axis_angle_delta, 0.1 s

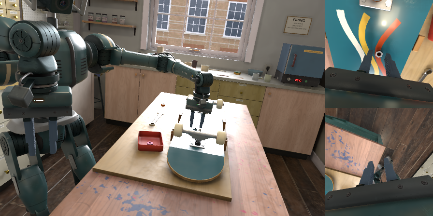R 519 -326 238, 0 0 -100, -53 -85 0, 26. L 520 363 86, -2 0 -100, -94 -33 1, 31. Base. Camera 946 -551 492, -53 78 -32, 81 58 10

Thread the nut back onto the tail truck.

right position: 0.0 0.0 0.0
left position: 0.0 0.0 -0.7
base: 0.0 0.0 0.0
